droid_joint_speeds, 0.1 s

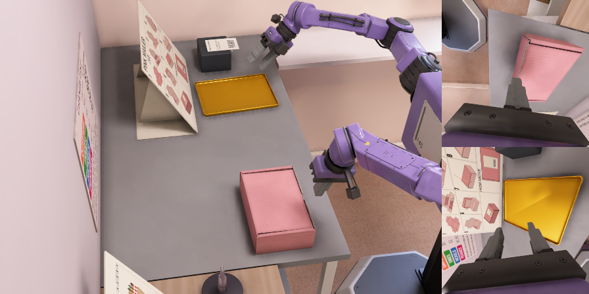R joints 123 105 72 109 -72 -75 -83, 496 -524 142, 67 6 -74, -70 -29 -65, 51. L joints 138 35 57 118 -42 -66 -2, 437 52 138, 18 -24 -96, 98 4 17, 0. Torso joints 625. Camera 805 991 1186, -9 -73 -68, -99 13 0

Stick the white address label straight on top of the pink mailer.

[0.07, 0.01, -0.04, -0.58, 0.00, 0.22, -0.42, 0.49, 0.00, 0.00, 0.00, 0.00, 0.00, 0.00, 0.00, 1.00, 0.000]
